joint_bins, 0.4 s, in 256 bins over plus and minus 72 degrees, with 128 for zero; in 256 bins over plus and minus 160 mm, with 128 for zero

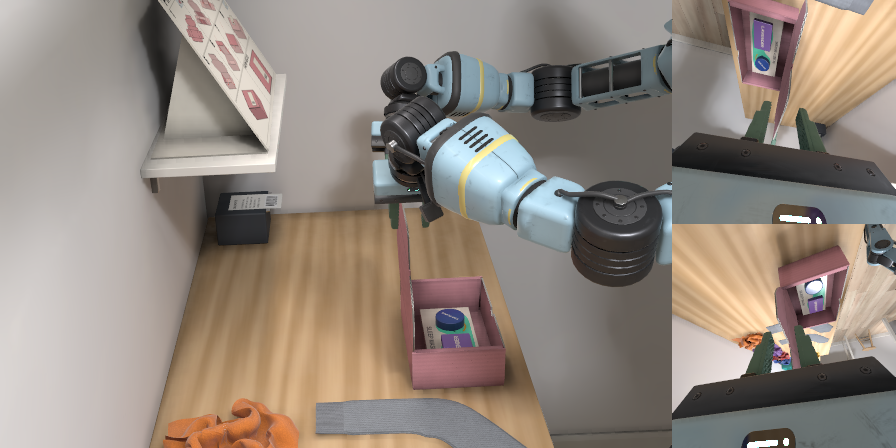R joints 66 42 -40 73 91 -89 -65, 556 -288 1011, 8 58 -81, -99 10 -2, 30. L joints 92 14 -70 67 93 -80 -39, 561 -9 1085, 0 -49 -87, 100 0 0, 36. Torso joints 504. Base. Camera 656 1286 1716, 1 -90 -44, -100 1 -5

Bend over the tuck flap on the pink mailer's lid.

134 121 125 108 127 121 110 70 128 121 128 121 127 129 126 83 128 128 128 128
